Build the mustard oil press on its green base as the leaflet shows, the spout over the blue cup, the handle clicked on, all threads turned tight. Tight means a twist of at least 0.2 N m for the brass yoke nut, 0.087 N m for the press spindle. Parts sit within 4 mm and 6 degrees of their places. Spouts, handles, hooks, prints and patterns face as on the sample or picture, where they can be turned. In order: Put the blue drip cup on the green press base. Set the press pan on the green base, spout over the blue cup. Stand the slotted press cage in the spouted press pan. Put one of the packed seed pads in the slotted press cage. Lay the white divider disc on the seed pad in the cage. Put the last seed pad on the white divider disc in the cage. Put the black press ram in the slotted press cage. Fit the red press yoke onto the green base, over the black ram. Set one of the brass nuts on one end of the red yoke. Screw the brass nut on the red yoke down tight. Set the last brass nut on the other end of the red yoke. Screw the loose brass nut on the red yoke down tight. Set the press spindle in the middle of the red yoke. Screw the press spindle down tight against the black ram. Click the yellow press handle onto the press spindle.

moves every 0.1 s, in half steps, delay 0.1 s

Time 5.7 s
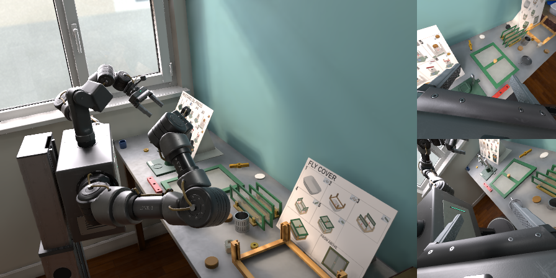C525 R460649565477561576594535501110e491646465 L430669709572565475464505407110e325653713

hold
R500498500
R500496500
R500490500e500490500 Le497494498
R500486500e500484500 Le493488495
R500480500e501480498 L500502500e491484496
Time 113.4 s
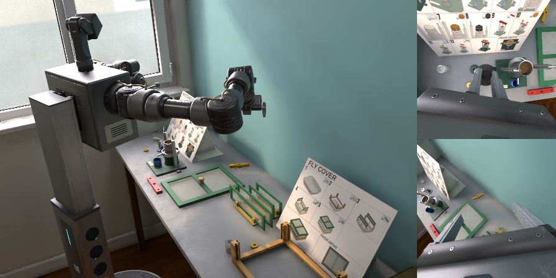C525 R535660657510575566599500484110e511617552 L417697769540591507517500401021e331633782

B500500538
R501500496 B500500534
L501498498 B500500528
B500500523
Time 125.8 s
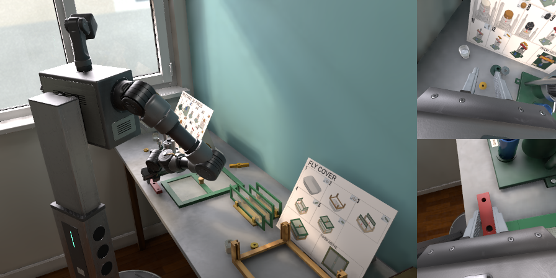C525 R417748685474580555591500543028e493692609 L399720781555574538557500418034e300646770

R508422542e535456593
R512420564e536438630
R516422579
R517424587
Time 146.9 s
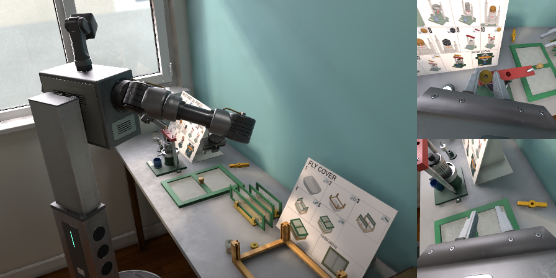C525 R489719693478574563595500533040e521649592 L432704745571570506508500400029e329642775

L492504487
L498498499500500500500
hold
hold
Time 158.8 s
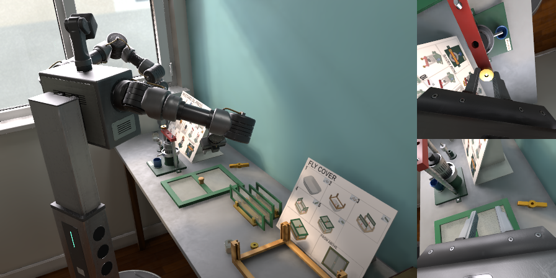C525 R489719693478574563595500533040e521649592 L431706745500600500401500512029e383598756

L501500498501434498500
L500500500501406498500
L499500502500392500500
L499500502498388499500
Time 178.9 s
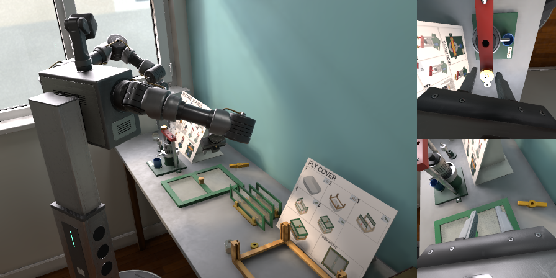C525 R489719693478574563595500533040e521649591 L431707745500600500407500463041e382602758

L498500499501380498500
L500498500500380500500
L500500500498380499500
L500500500500380500500
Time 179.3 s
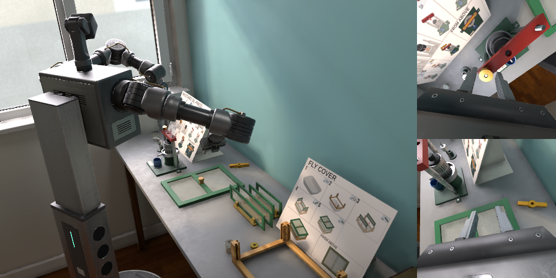C525 R489719693478574563595500533040e521649591 L431707745500600500466500406041e379608761

L497500501500380500500
L499500502500380500500
L499500502500380500500e494516505
L500500500500380500500e500498500
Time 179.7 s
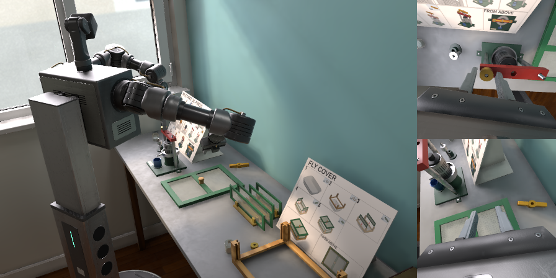C525 R489719693478574563595500533040e521649592 L431707745500600500547500411041e378613763

L501498498500382500500
L501498498500380500500e500494500
L498502499500380500500
L499500502500380500500e500490500
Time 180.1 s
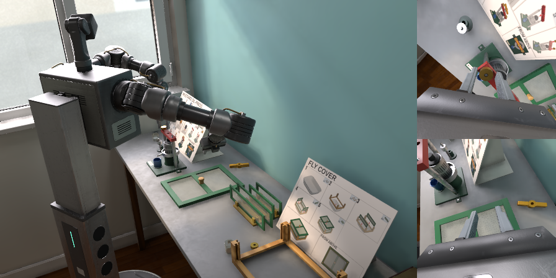C525 R489719693478574563595500533040e521649591 L431707745500600500597500474041e378613763

L500502500500380500500
L500498500500380500500e500496500
L498502499500380500500e499502502
L500498500500382500500e500490500
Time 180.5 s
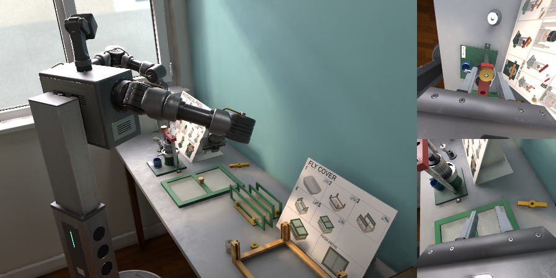C525 R489719693478574563595500533040e521649591 L430707745500600500584500554041e378613763

L500500500500380500500e500496500
L500500500500380500500e499504502
L500500500500380500500e499500502
L500500500500388500500
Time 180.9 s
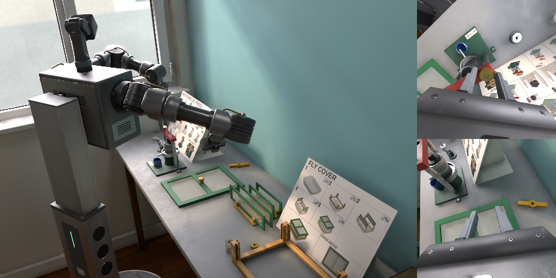C525 R489719693478574563595500533040e521649591 L431707745500600500517500599041e378613763

L500500500500426500500
L500500500498470499500
hold
L498500499500500500500
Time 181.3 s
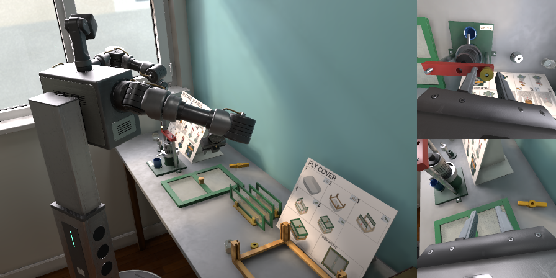C525 R489719693478574563595500533040e521649591 L431707745500600500474500596041e377614763

hold
hold
L500500500500514500481
L500500500500534500500
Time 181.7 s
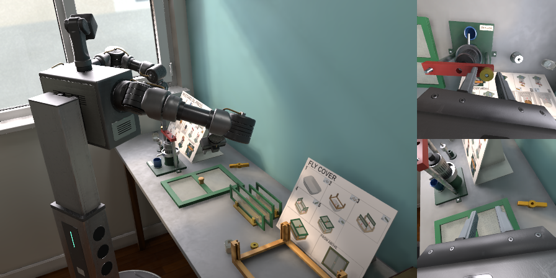C525 R489719693478574563595500533040e521649591 L431707745500600500474500597041e377614763

L500500500500568500500e506480495
L500500500500598500500
L500500500500616500500
L500500500500618500500e508472491
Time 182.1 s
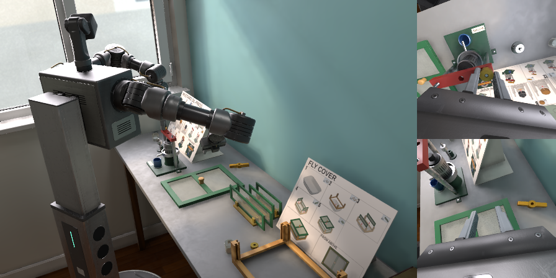C525 R489719693478574563595500533040e521649592 L431707745500600500526500597029e379610762

L500500500500620500500
L500500500500620500490
L500500500502620501500
L500500500502618501500e512470486
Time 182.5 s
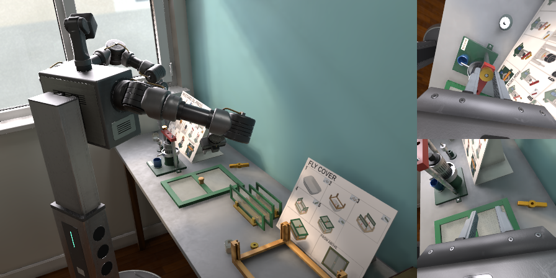C525 R489719693478574563595500533040e521649592 L431707745500600500589500546029e380605760

L500500500500620500500
L500500500500620500500
L500500500500618500500e506484492
L500500500500620500500e503492495
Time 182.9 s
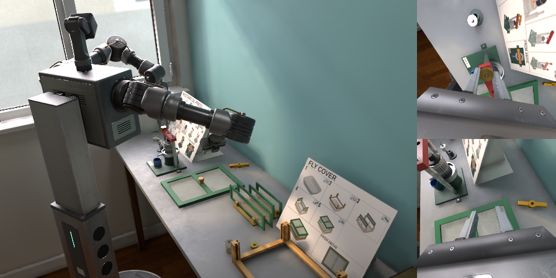C525 R489719693478574563595500533040e521649592 L430707745500600500594500466028e382600758

L500500500500618500500e500500500
L500500500501620498500e501498498
L500500500501620498500e500500500
L501500498500620500500e499504502
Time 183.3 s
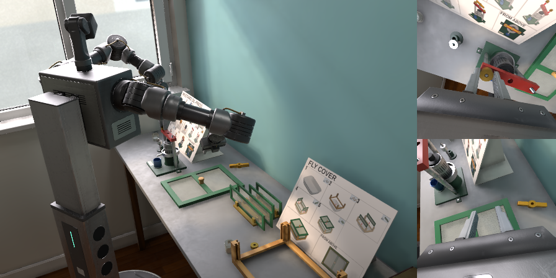C525 R489719693478574563595500533040e521649592 L430707745500600500539500408028e382600757

L501500498502620501500e499502502
L501500498503616499500e500500500
L501500498501596498500e499502502
L501500498501576498500
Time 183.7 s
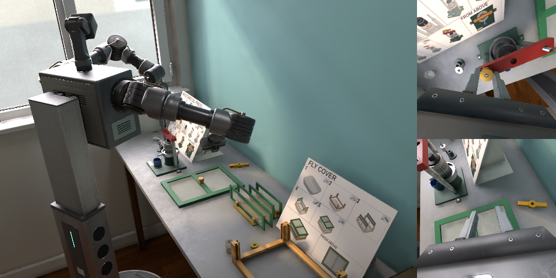C525 R489719693478574563595500533040e521649592 L430707745500600500461500408028e382600758

L501500498500556500500
L500500500500544500500
L500500500500526500500
hold
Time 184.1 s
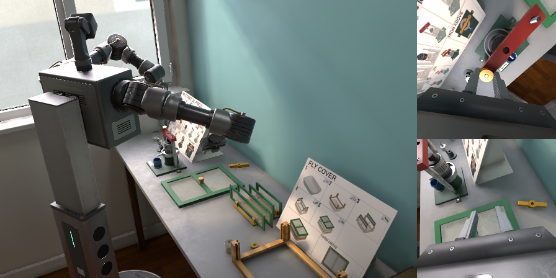C525 R489719693478574563595500533040e521649592 L431707745500600500432500427030e383599757

hold
L500498500500504500511
hold
hold
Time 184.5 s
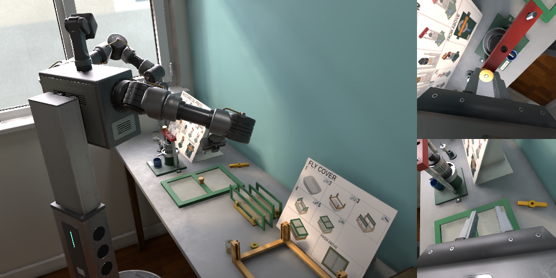C525 R489719693478574563595500533040e521649592 L431707745500600500430500429038e383599757

hold
R501500498500502500512 L497496501
R511498488497510501500 L498474503
R524496475496518499500 L494454508499498497500
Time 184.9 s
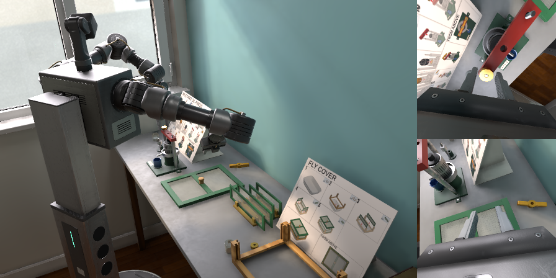C525 R490719692480575563595500530052e521648591 L430706745500600500429500429040e382598757

R541494458493530500500 L486464527492486490500
R550492445491540499500 L475494546485474483500
R555492441488546499500 L470520564480468476500
R555494441488546499500 L468530570481466472500
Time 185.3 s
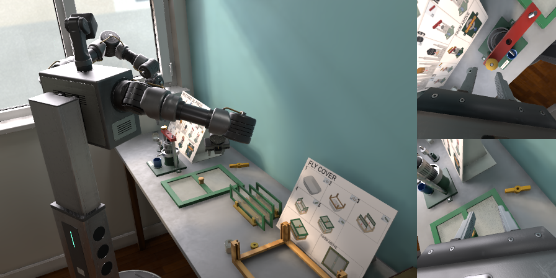C525 R499718682496578562600501505052e520643582 L427702753511599493440501420040e368598766

R555498438488546499500 L468534575483466471500
R554502433488546499500 L468532570484466470500
R551504430489546502500 L471532570486466471500
R547506428489546505500 L470532572487466469500
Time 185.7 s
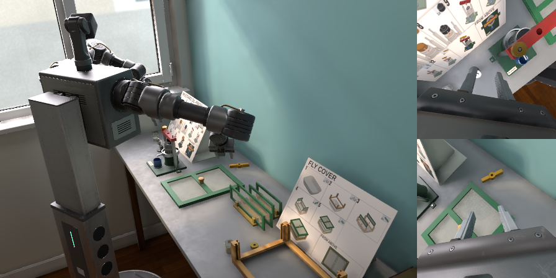C525 R510718669514583554596501473052e519638574 L421709768533593487461501408040e345609775

R545506429489544505500 L470532574490466469500
R541510426489546505500 L468530578491466467500
R535510425489546505500 L468530578494466467500
R532510422491546506500 L468528575496466468500e417558496
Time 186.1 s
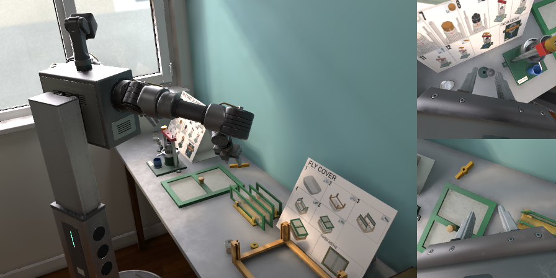C525 R518720654526587542583501445052e518634569 L415715783555583491484500401040e325622778

R526508421491546506500 L474522562497472473500e437542493
R523508418491546506500 L482514544498482482500
R520506419493544510500 L492508521500490490500
R517506419496544512500
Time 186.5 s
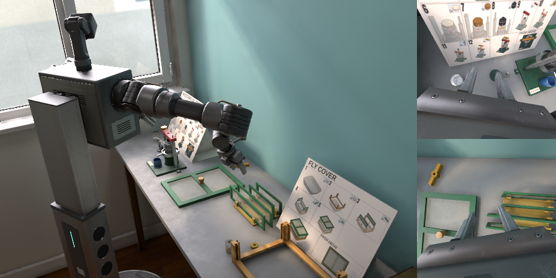C525 R523721638533590527562501421052e516630564 L411719793567574499498500400040e316629777

R514504417499546512500
R511504418499546512500
R508502418499546512500
R507502420498546513500
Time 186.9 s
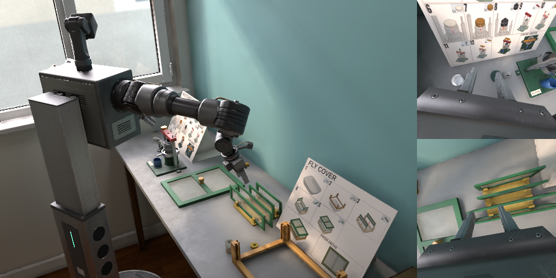C525 R525722622532593517534505406052e513623557 L411719792567574499499500400040e316629777

R504502417496544512500
R502502416496544512500
R502502416499544512500
R504502417499546512500
